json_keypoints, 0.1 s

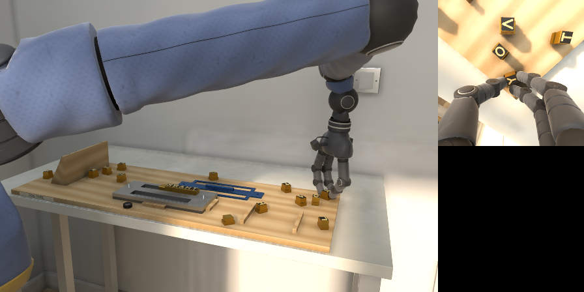R 848 -553 43, 3 6 -100, 69 72 7, 10, tips 0 -19 176, 15 19 179, -15 7 177. Base. Camera -232 -723 447, 87 42 -26, 44 -90 1
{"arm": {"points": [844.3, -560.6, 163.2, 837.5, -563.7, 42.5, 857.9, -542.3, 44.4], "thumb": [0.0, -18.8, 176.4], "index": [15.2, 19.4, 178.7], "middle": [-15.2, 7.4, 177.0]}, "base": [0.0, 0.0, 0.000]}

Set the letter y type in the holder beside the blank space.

{"arm": {"points": [844.1, -560.6, 166.2, 840.6, -560.2, 45.8, 854.3, -545.7, 47.1], "thumb": [0.0, -15.4, 175.1], "index": [15.2, 14.9, 177.1], "middle": [-15.2, 7.6, 176.8]}}
